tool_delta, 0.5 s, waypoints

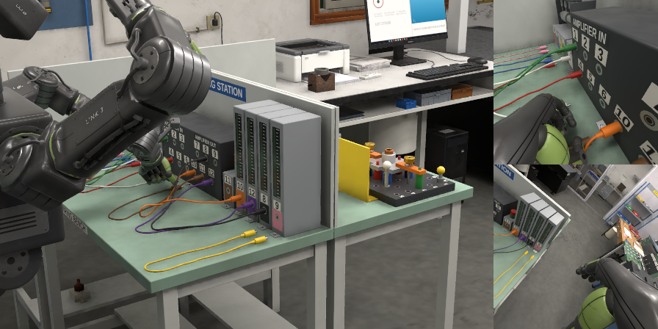R -150 270 1298, 0 100 0, 85 0 53, 96, tips 15 -12 123, 21 106 124, 4 106 125, -13 107 122, -28 104 102. L -227 693 1956, 48 86 19, 48 -7 -87, 7, tips 18 -31 106, 18 -63 108, 7 -43 74, -10 -40 66, -21 -39 60. Base. Camera 710, -1 31 95, 100 3 0

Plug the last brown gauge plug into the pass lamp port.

R500500500500500500500 L490512518498500499500t500500501i500500500m500500500r500500500l500500500 B500500500
